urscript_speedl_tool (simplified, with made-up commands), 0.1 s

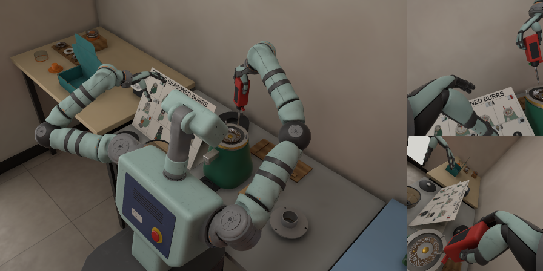R 141 775 1155, 1 100 -2, -38 2 92, 36, tips 13 13 105, 17 62 105, 3 62 105. L -173 836 1227, 62 79 -4, -51 36 -78, 81, tips 13 10 103, 18 -89 104, 3 -89 105. Base. Camera 1193, 1 66 76, 100 -1 0

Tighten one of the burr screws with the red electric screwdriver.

right: speedl(in_tool([0.000, 0.008, 0.002, -0.03, -0.01, 0.03]), a=5)
right: rq_move(188)
right: set_thumb([0.000, 0.000, 0.000])
right: set_index([0.000, 0.000, 0.000])
right: set_middle([0.000, 0.000, 0.000])
left: speedl(in_tool([0.000, 0.000, 0.000, 0.00, 0.00, 0.00]), a=5)
left: rq_move(0)
left: set_thumb([0.000, 0.000, 0.000])
left: set_index([0.000, 0.000, 0.000])
left: set_middle([0.000, 0.000, 0.000])
set_base([0.000, 0.000, 0.00])
